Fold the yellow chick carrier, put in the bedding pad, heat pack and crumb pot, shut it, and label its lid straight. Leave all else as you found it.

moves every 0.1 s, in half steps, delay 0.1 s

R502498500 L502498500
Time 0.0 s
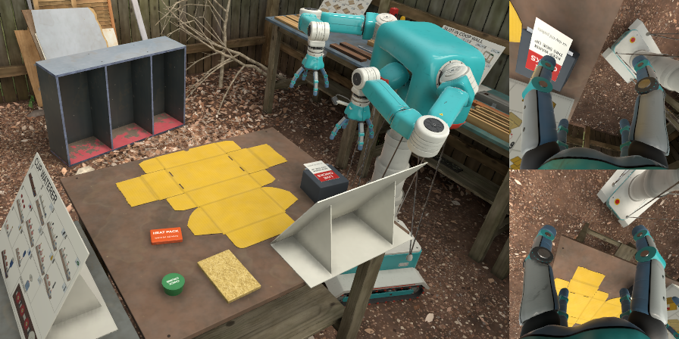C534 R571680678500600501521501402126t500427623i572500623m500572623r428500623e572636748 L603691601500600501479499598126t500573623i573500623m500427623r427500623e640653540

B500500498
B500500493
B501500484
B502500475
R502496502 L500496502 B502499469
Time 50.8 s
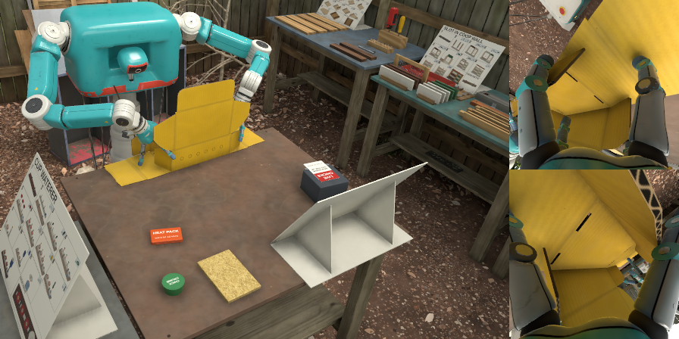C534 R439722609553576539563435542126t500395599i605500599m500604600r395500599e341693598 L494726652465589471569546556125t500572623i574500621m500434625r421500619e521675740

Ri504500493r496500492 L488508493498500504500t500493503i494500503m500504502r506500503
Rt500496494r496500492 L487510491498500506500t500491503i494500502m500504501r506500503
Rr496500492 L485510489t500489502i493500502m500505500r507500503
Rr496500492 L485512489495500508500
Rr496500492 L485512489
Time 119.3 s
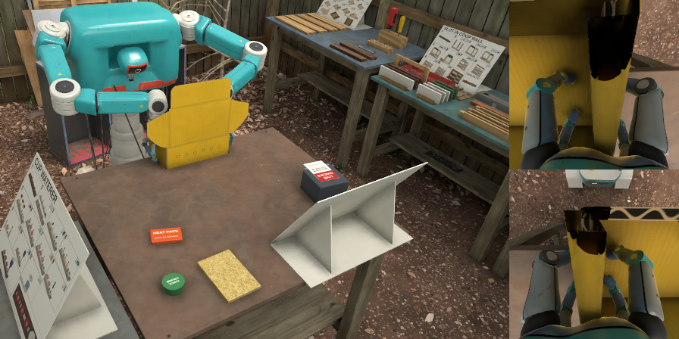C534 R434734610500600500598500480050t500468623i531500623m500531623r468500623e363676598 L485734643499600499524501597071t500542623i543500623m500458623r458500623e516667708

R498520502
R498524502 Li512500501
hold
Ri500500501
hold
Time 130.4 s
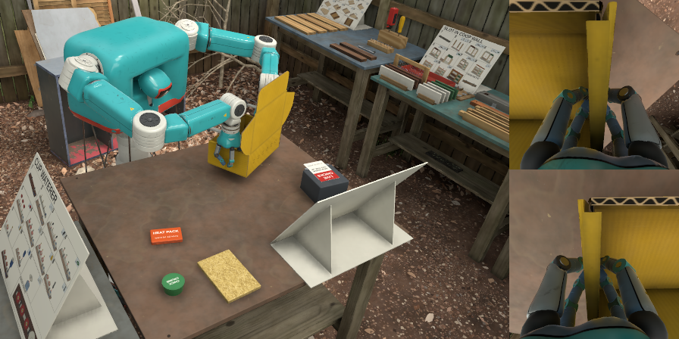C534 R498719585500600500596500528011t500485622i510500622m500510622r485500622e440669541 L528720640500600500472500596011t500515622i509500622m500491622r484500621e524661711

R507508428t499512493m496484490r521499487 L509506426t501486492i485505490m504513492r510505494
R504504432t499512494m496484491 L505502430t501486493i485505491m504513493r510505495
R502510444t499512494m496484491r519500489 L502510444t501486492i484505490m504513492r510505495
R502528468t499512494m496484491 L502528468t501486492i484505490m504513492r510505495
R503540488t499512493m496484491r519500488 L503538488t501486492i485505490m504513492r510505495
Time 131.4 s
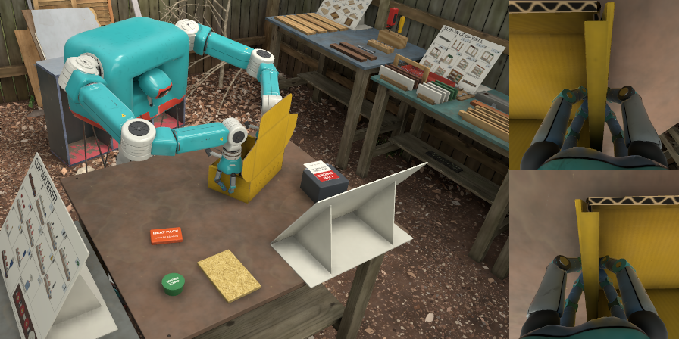C534 R501729563500600500596500527013t500484623i511500623m500510623r485500623e435673535 L531730617500600500472500596013t500516623i510500622m500490622r483500621e522667689

Rt500497499i504500499m500504499r497500499 L500496500500502500500t500503499i503500499m500497499r497500499
Rt500493500i511500500m500511500r493500500 Lt500507500i511500500m500489500r492500501
Rt500484500i520500500m500521500r484500500 Lt500514500i520500500m500479500r482500502
Rt500489501i516500501m500520500r487500501 Lt500510500i517500501m500483501r486500502
Rt500495500i509500500m500510500r493500500 Li510500501m500490501r493500501
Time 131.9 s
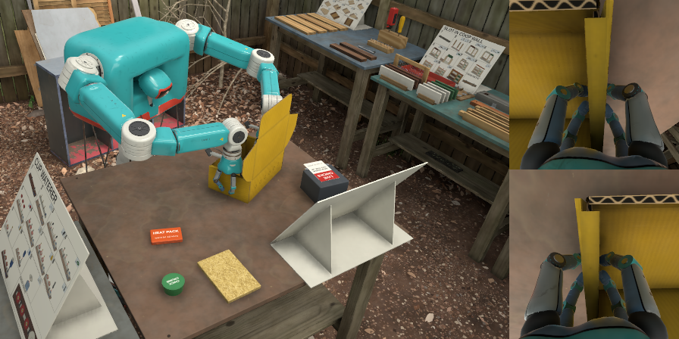C534 R501729563500600500596500527026t500478623i518500622m500517623r479500622e435673535 L531730617500600500473500596026t500522623i517500622m500483622r477500621e522667689

Ri503500500r499500500 Lr501500501
Rm500499500
hold
Lt500500501
hold
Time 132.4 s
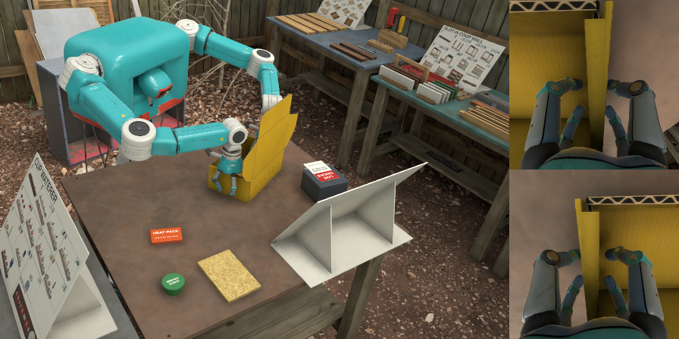C534 R501729563500600500596500527048t500470623i530500623m500531623r470500623e435673535 L531730617500600500473500596047t500530623i530500623m500470623r469500623e522667689

hold
hold
R494460504 L494460504
R488424505 L490424505
R484408507 L485408509e511448515
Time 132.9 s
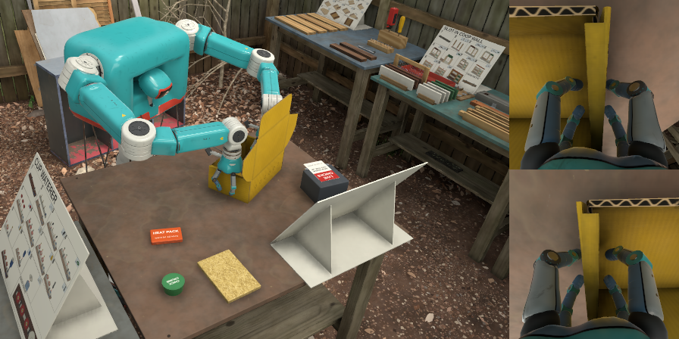C534 R501727563499600500596500527047t500470623i530500623m500530623r470500623e435672534 L531728617500600500473500596047t500530624i530500623m500470623r469500623e522666690

R478416507e493458482 L483416517
R462430501e480464473 L478428533
R442444498 L469444548
R420458497 L459460567
R404470496 L454472583
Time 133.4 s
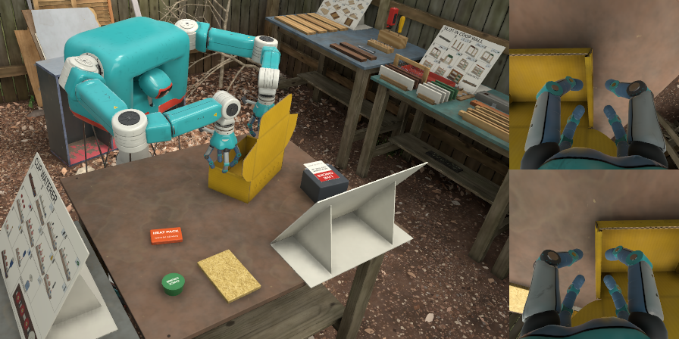C534 R494708564500600500596500527047t500470623i530500623m500530623r470500623e430662528 L527709623500600500473500596047t500530624i530500623m500470623r469500623e525655697

R396478493 L454476591
R394478493500500500500 L452478593
R392478493 L452478595
R400480493 L454480589
R438488496 L470486554
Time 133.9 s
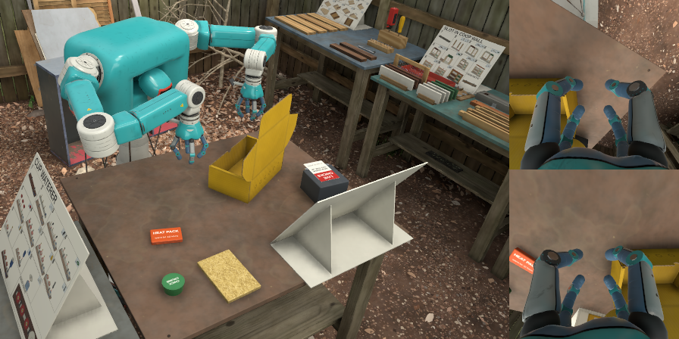C534 R465700562501600500596499527047t500470623i530500623m500530623r470500623e411660515 L513701648500600500473500596047t500530624i530500623m500470623r469500623e525651721

L489494517
R500498500
hold
hold
hold
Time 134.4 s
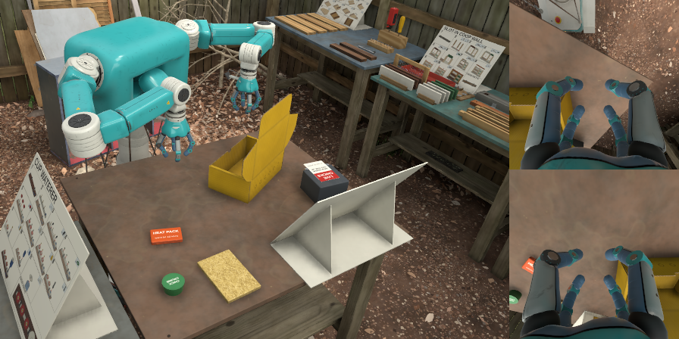C534 R457699561500600500596500527047t500470623i530500623m500530623r470500623e405659513 L510700655500600500473500596047t500530624i530500623m500470623r469500623e523649727

B500500503
B500500512
L498498502 B500500526
B499501540
R500498502 L500498504 B499502551
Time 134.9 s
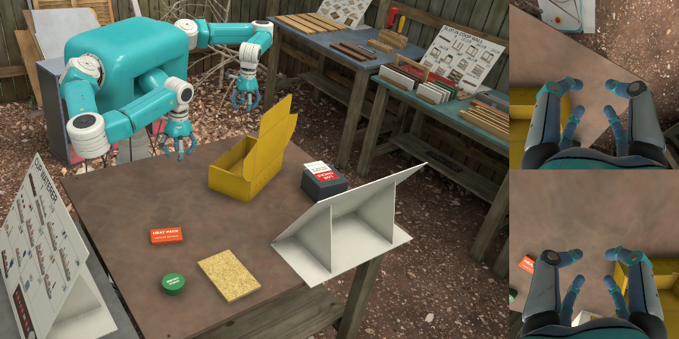C534 R459699562500600500596500529047t500470623i530500623m500530623r470500623e410659513 L510700657500600500471500596047t500530624i530500623m500470623r469500623e520649730

B499503560
L500498502 B499505567
R500496502 B499507572
B499510574
B499512574
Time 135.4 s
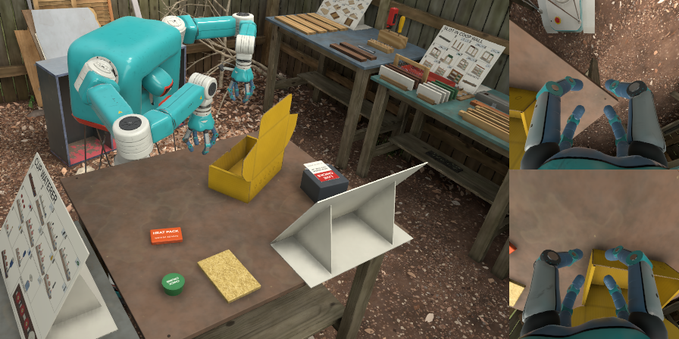C534 R477699576500600500586500551047t500470623i530500623m500530623r470500623e440659516 L504700680500600500449500586047t500530624i530500623m500470623r469500623e499649753

R500498500 B500514571
L500498500 B500517564
B500519555
B500521542
B500523531
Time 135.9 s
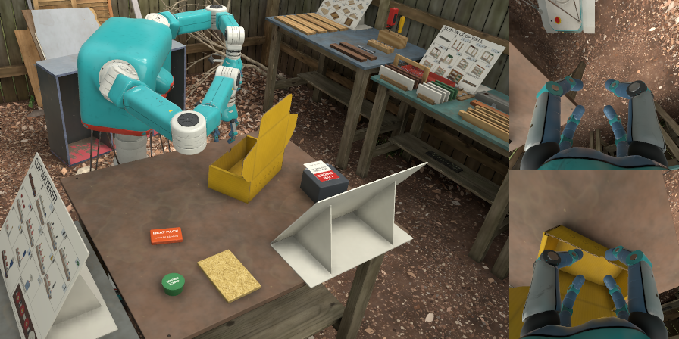C534 R494699595500600500570500571047t500470623i530500623m500530623r470500623e474659528 L493700703500600500429500570047t500530624i530500623m500470623r469500623e469649772

B499525519
R498498500 L500498498
hold
L498496500
hold
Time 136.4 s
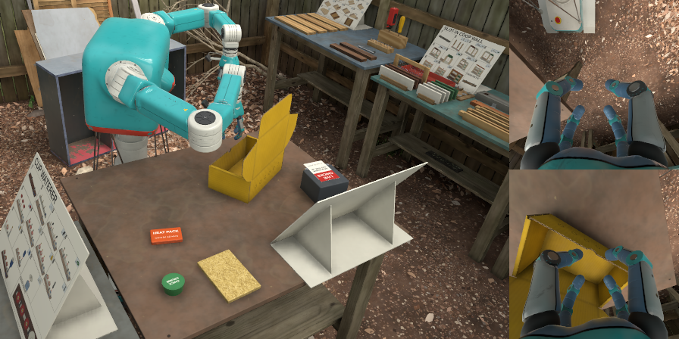C534 R498699600500600500566500575047t500470623i530500623m500530623r470500623e482659531 L491700707500600500425500566047t500530624i530500623m500470623r469500623e463649775

R498498498
hold
hold
hold
hold
